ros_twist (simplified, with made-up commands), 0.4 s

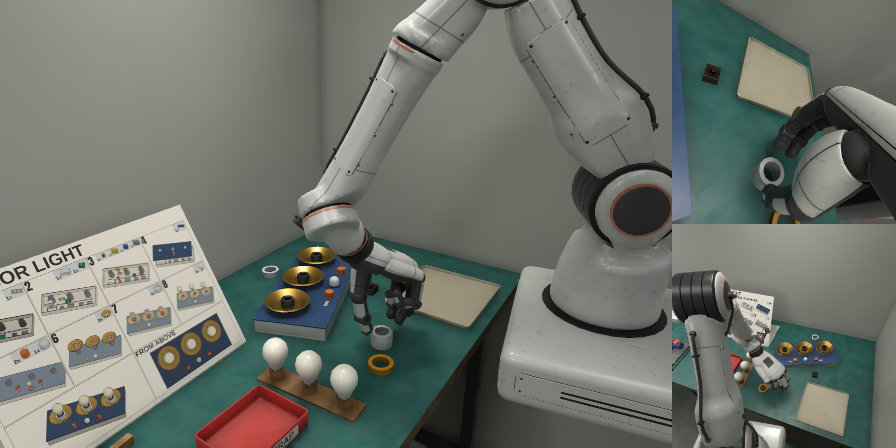R 422 -20 57, 0 -1 -100, -51 -86 1, 49, tips 21 31 177, 34 101 178, 9 101 178, -14 57 94, -30 56 84. Base. Camera 151 775 594, 39 -84 -37, -91 -41 -1

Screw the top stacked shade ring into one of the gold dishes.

twist: {linear: {x: 0.001, y: -0.002, z: -0.050}, angular: {x: 0.00, y: 0.00, z: 0.00}}
gripper: {position: 0.049}
thumb: {thumb_x: 0.000, thumb_y: 0.000, thumb_z: 0.000}
index: {index_x: 0.000, index_y: 0.000, index_z: 0.000}
middle: {middle_x: 0.000, middle_y: 0.000, middle_z: 0.000}
ring: {ring_x: 0.000, ring_y: 0.000, ring_z: 0.000}
little: {little_x: 0.000, little_y: 0.000, little_z: 0.000}
cmd_vel: {linear: {x: 0.000, y: 0.000}, angular: {z: 0.000}}
